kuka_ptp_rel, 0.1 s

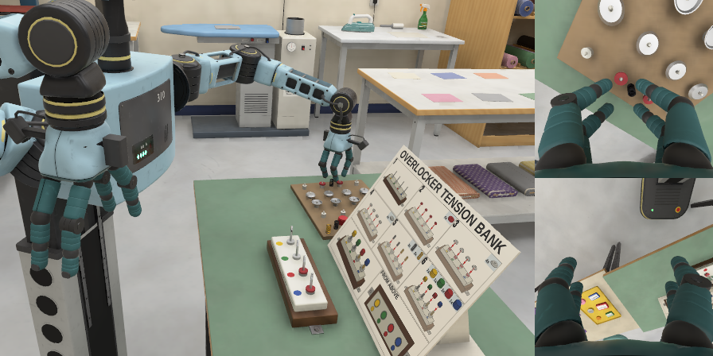R joints 47 128 -18 123 -49 102 106, 260 -396 349, 0 0 -100, 0 100 0, 112, tips 19 -66 131, 19 66 131, -19 66 131, -19 -66 131. L joints 83 82 -97 85 -89 76 -109, 432 514 51, 0 -1 -100, -38 -92 1, 27, tips 19 22 131, 19 -22 131, -19 -22 131, -19 21 131. Torso joints 729. Base. Camera 578 -807 660, -23 87 -44, 96 28 5

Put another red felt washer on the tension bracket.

L: GRIP(28.1)
